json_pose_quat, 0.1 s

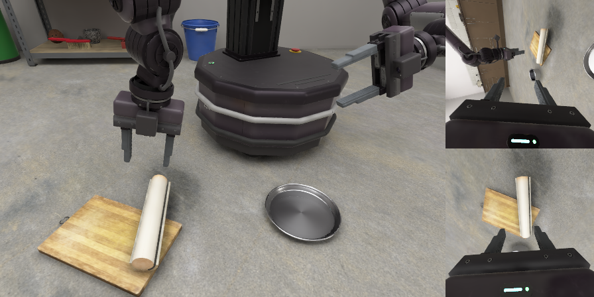R 296 -512 223, -8 -17 -98, 41 89 -19, 62. L 425 -172 360, -24 -91 -35, 22 30 -93, 64. Camera 710 -579 524, -71 40 -58, 48 88 2
{"right": {"position": [0.296, -0.512, 0.223], "rotation": [0.022, -0.211, -0.973, 0.094], "gripper": 0.062}, "left": {"position": [0.425, -0.172, 0.360], "rotation": [0.033, -0.160, -0.806, 0.570], "gripper": 0.064}}

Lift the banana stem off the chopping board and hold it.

{"right": {"position": [0.296, -0.512, 0.203], "rotation": [0.021, -0.211, -0.973, 0.095]}, "left": {"position": [0.425, -0.172, 0.340]}}
